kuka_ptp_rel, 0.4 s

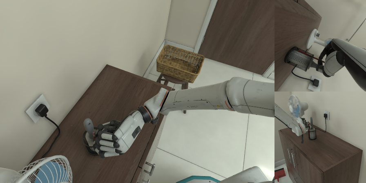R joints -27 22 118 70 84 117, 464 487 135, 43 86 -26, -89 45 0, 0, tips 25 56 155, 26 76 156, 9 63 91, -14 60 82, -31 58 74. Torso joints 460. Camera 149 459 797, 56 -24 -80, -35 -93 3

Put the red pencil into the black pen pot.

PTP_REL {A1 0.00, A2 0.42, A3 0.22, A4 0.20, A5 0.05, A6 -0.69}
GRIP(0.5)
